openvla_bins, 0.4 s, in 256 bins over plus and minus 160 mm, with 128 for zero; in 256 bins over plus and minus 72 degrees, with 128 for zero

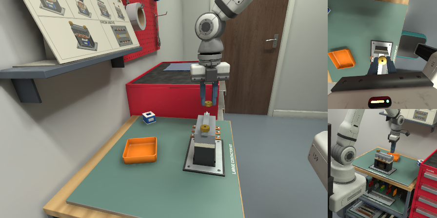R 146 -25 575, 8 92 40, 99 -4 -10, 23. Base. Camera 1199, -7 -91 -40

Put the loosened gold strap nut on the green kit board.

155 136 159 134 194 156 30 128 128 128
